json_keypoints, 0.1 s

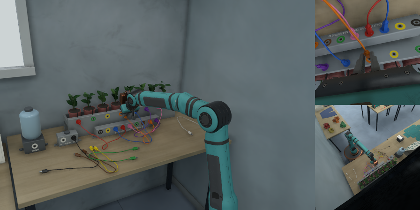R 892 1 125, 62 -9 -78, 15 99 0, 16. Camera -440 917 910, 68 -61 -40, -65 -76 5
{"arm": {"points": [817.2, 11.6, 218.6, 889.0, -17.2, 125.2, 894.3, 18.6, 125.2]}}

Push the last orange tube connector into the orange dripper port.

{"arm": {"points": [834.9, 11.4, 212.3, 907.9, -11.4, 119.4, 911.5, 8.5, 119.5]}}
